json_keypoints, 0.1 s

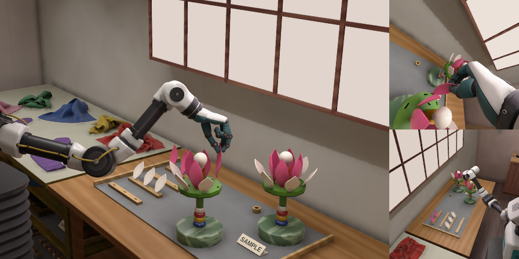R 505 -695 295, 0 -32 -95, 88 -44 15, 0, tips 15 40 125, 24 55 125, 6 53 126, -10 41 61, -22 40 55. Base. Camera -710 -1741 915, 68 65 -33, 69 -72 1
{"arm": {"points": [505.3, -656.5, 408.9, 496.5, -690.6, 293.8, 514.2, -699.5, 296.8], "thumb": [14.6, 40.3, 124.5], "index": [23.6, 54.7, 125.3], "middle": [6.1, 53.2, 125.9], "ring": [-10.2, 41.0, 60.6], "little": [-21.6, 40.0, 54.8]}, "base": [0.0, 0.0, 0.000]}

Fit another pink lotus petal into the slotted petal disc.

{"arm": {"points": [490.5, -667.6, 407.0, 477.3, -697.4, 291.1, 495.2, -706.8, 293.3], "thumb": [14.0, 45.3, 122.9], "index": [24.1, 52.3, 125.5], "middle": [6.4, 50.0, 125.0], "ring": [-10.3, 41.2, 60.4], "little": [-21.3, 39.9, 54.7]}, "base": [0.1, 0.0, 0.000]}
